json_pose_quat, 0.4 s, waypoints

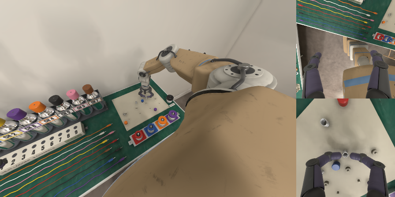R 438 -466 12, 6 -11 -99, -85 -53 0, 19, tips 0 -18 130, 0 18 131. L 294 183 448, 0 0 -100, 0 -100 0, 126, tips 0 75 146, 0 -74 147. Base. Head -49 51. Camera 68 -59 665, 41 -48 -77, -76 -65 0
{"right": {"position": [0.438, -0.466, 0.012], "rotation": [0.030, 0.873, -0.485, 0.054], "gripper": 0.019, "thumb": [0.000, -0.018, 0.130], "index": [0.000, 0.018, 0.131]}, "left": {"position": [0.294, 0.183, 0.448], "rotation": [0.000, -1.000, 0.000, 0.001], "gripper": 0.126, "thumb": [0.000, 0.075, 0.146], "index": [0.000, -0.074, 0.147]}, "base": [0.000, 0.000, 0.000], "head": [-0.861, 0.883]}

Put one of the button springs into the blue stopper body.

{"right": {"position": [0.438, -0.466, 0.006], "rotation": [0.030, 0.873, -0.485, 0.055], "gripper": 0.011, "thumb": [0.000, -0.017, 0.129], "index": [0.000, 0.010, 0.128]}, "left": {"position": [0.294, 0.182, 0.448], "rotation": [0.000, -1.000, 0.000, 0.000]}, "head": [-0.860, 0.882]}
